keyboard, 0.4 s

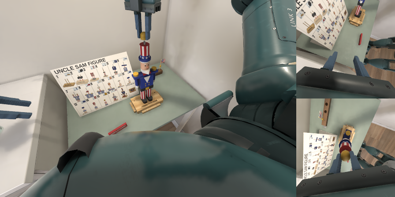R -17 148 432, 1 100 0, 86 -1 -52, 26. L -427 292 184, 44 82 35, 62 1 -79, 51. Base. Head -29 52. Camera 575, 0 78 62, 100 0 0

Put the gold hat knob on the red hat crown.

R> d1 f12 w1 x26
